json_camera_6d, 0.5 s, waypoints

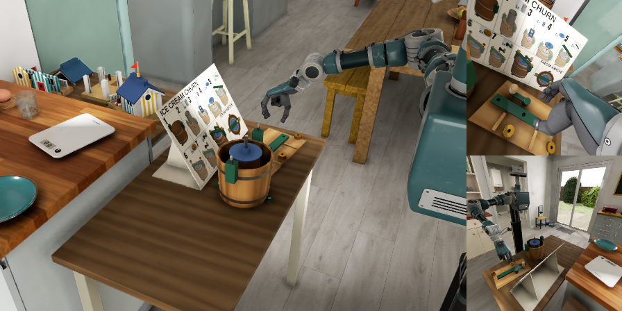R 142 -132 1527, -7 87 49, -85 -31 43, 45, tips 15 17 124, 23 76 125, 6 76 125, -10 40 66, -21 39 60. Base. Camera 890, 2 -83 -56
{"arm": {"position": [0.142, -0.132, 1.527], "rotation": [-0.523, 0.386, -0.760, -0.849, -0.309, 0.428], "gripper": 0.045, "thumb": [0.015, 0.017, 0.124], "index": [0.023, 0.076, 0.125], "middle": [0.006, 0.076, 0.125], "ring": [-0.010, 0.040, 0.066], "little": [-0.021, 0.039, 0.060]}, "base": [0.000, 0.000, 0.000]}

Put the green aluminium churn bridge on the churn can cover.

{"arm": {"position": [0.148, -0.069, 1.591], "rotation": [-0.562, 0.455, -0.691, -0.827, -0.329, 0.455], "gripper": 0.045, "thumb": [0.015, 0.017, 0.124], "index": [0.023, 0.077, 0.125], "middle": [0.006, 0.076, 0.125], "ring": [-0.010, 0.040, 0.066], "little": [-0.021, 0.040, 0.059]}, "base": [0.000, 0.000, 0.000]}
